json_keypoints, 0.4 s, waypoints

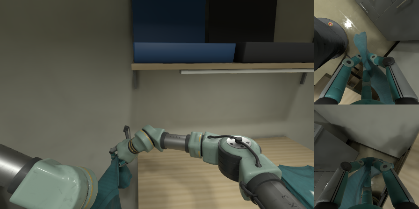R 699 90 154, 49 57 -66, 4 -77 -64, 0, tips 0 -7 147, 5 5 147, -5 6 147. L 321 201 154, -4 39 -92, 26 89 37, 0, tips 0 10 148, 5 -5 148, -5 -3 148. Base. Head -8 18. Camera 119 -12 588, 94 -13 -31, -14 -99 0
{"right": {"points": [640.3, 21.6, 233.0, 698.3, 97.8, 160.0, 699.1, 82.4, 147.3], "thumb": [0.0, -7.4, 147.0], "index": [4.6, 4.9, 147.3], "middle": [-4.8, 5.6, 147.2]}, "left": {"points": [326.3, 153.9, 264.6, 324.0, 210.2, 158.1, 318.8, 192.3, 150.7], "thumb": [0.0, 10.2, 147.7], "index": [4.6, -4.5, 148.0], "middle": [-4.9, -3.2, 147.9]}, "base": [0.0, 0.0, 0.000], "head": [-0.141, 0.314]}

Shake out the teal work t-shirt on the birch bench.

{"right": {"points": [652.5, 11.7, 220.2, 704.4, 105.9, 155.8, 710.1, 47.0, 114.6], "thumb": [0.0, 26.6, 121.0], "index": [-33.5, -19.3, 106.1], "middle": [31.9, -18.6, 106.4]}, "left": {"points": [331.9, 87.5, 244.6, 323.6, 169.9, 150.4, 312.6, 103.6, 121.7], "thumb": [0.0, -25.2, 121.2], "index": [-34.4, 19.5, 104.6], "middle": [34.0, 19.6, 105.3]}}
